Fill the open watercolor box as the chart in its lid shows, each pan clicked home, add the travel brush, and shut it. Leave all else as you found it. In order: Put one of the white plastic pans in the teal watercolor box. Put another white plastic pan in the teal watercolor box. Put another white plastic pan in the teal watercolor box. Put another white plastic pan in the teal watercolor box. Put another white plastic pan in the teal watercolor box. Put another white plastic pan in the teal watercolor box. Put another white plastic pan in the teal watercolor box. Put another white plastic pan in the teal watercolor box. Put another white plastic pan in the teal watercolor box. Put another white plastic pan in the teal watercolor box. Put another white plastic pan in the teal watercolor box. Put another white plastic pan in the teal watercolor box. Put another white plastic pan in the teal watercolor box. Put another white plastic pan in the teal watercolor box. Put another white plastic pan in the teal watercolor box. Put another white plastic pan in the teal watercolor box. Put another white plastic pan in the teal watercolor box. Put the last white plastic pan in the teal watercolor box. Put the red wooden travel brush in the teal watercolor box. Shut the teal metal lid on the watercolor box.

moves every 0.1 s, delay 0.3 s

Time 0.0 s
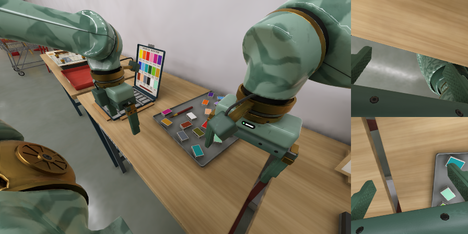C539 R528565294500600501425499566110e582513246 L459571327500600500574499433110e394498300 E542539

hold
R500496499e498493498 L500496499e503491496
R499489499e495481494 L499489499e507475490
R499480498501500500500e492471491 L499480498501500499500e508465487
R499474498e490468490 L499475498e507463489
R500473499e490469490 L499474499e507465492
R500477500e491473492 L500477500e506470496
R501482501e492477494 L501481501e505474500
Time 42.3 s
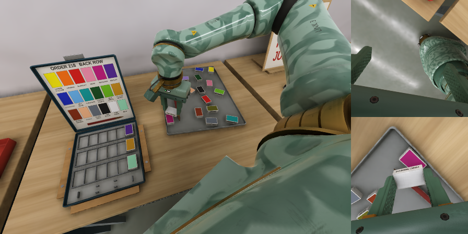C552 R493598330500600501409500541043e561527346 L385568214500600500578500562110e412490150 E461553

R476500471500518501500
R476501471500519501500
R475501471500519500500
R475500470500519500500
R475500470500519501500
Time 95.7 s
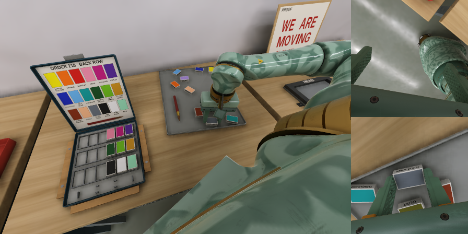C552 R532609328500600500400500504043e603543324 L385568214500600500578500562110e412490150 E461553

R494479503500502500500
R482473506500504500500
R470478508500507500500
R460489508500512500500
R455498501501516500500
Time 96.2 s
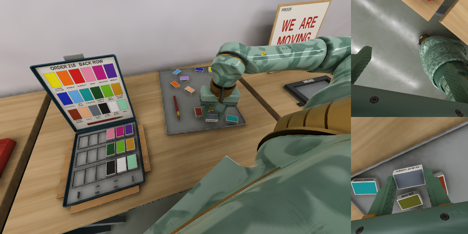C552 R530602329500600500400500506043e602542324 L385568214500600500578500562110e412490150 E461553

R455501491501517500500
R456501483500517501500
R458500478500518501500
R460500475500518501500
R460501473500518501500
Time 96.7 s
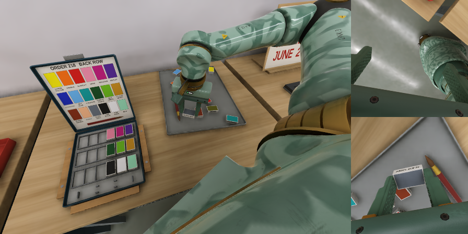C552 R507598329501600500405501532043e579531340 L385568214500600500578500562110e412490150 E461553

R461501471500518501500
R462501472500517501500
R463501472500517501500
R462501472500518501500
R462501472500518501500
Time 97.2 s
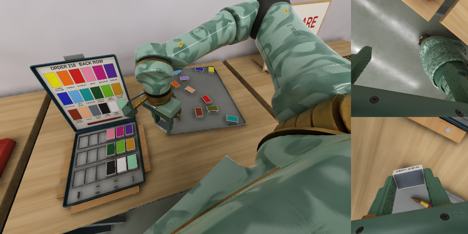C552 R485598315501600500421501562043e550530348 L385568214500600500578500562110e412490150 E461553

R462501472500518501500
R462501472501518501500
R462501472501518500500
R462500473500517501500
R463501474500514501500
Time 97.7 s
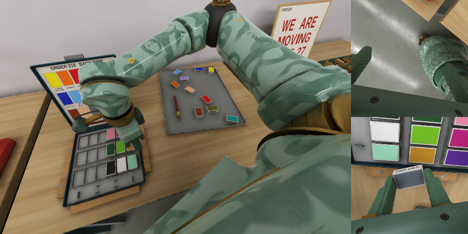C552 R464598299500600500446500584043e522534344 L385568214500600500578500562110e412490150 E461553

R467504476500510501500
R473508480500506501500
R481511486
R491512494
R497509498
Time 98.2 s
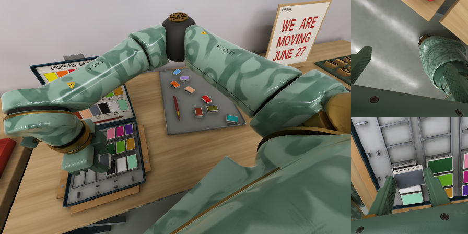C552 R444600285501600500470500595043e499537333 L385568214500600500578500562110e412490150 E461553

R500505500
hold
hold
hold
R500503500
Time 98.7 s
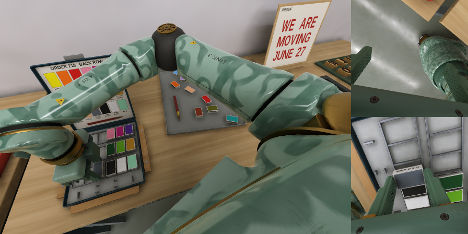C552 R440604282500600500471500596043e494540329 L385568214500600500578500562110e412490150 E461553

R499506499
R499507499
R500506500
R500505500
R501506500
R501509500
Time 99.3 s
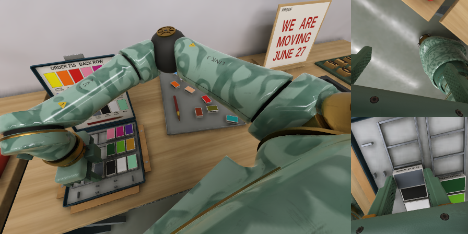C552 R440607282500600500471500596043e494542328 L385568214500600500578500562110e412490150 E461553

R502513501
R502514501
hold
hold
hold
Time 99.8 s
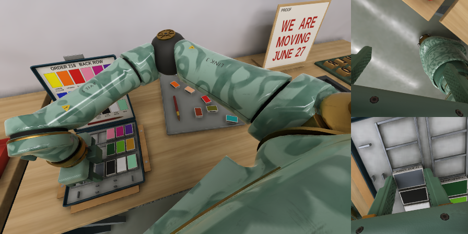C552 R439609282499600500471500596043e494543329 L385568214500600500578500562110e411490150 E461553

R501506500
R501501500500500499510
R500500500
hold
R501499499
R501498500
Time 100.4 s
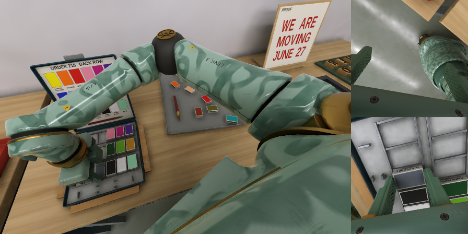C552 R440609282500600500471500596051e494543329 L385568214500600500578500562110e412490150 E461553

R501491500
R502482501
R511476508500499500500
R522474516500497500500
R532483524500494500500
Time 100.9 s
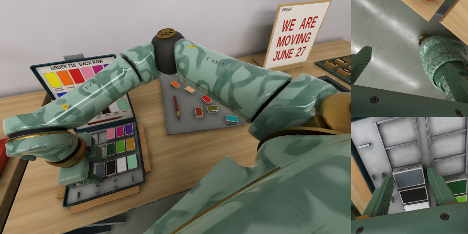C552 R440607282500600500471500596053e494542328 L385568214500600500578500562110e412490150 E461553

R539493529500490499500
R542499531500488499500
R543500531500487500500
R544500531500486500500
R543500531500486499500
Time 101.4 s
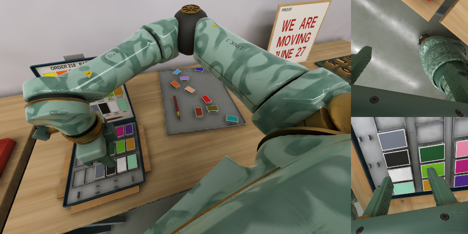C552 R453597292500600500462500592053e508534338 L385568214500600500578500562110e412490150 E461553

R542501531500486499500
R543501531500486499500
R544500531500486499500
R544500531500486499500
R543500531500486499500
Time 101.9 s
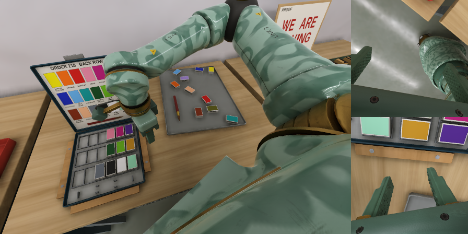C552 R476598309499600500440499580053e537531347 L385568214500600500578499562110e412490150 E461553

R544500530500486499500
R545500527500486499500
R547500524500486499500
R550500519500486499500
R551500513500486500500
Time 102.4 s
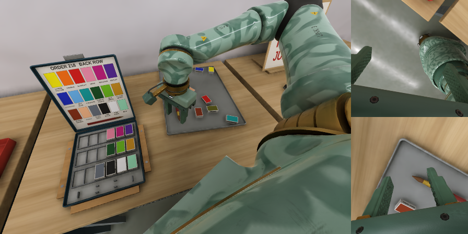C552 R500598326499600500421500561053e569531344 L385568214500600500578499562110e412490150 E461553

R552500507500486500500
R552501500500486499500
R550501494501488499500
R546501491500491499500
R539503492500494499500
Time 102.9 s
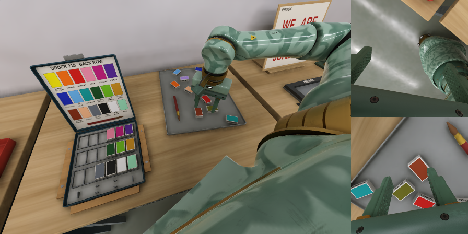C552 R527598335499600499407499538053e599539327 L385568214500600500578500562110e412490150 E461553

R531506494
R520510496
R511511497
R505507499
hold
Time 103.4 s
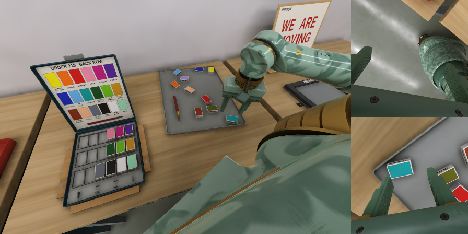C552 R550599331499600500403499524053e616550303 L385568214500600500578500562110e412490150 E461553

hold
R499507499e499505500
R499515499
R500515500
R500510499
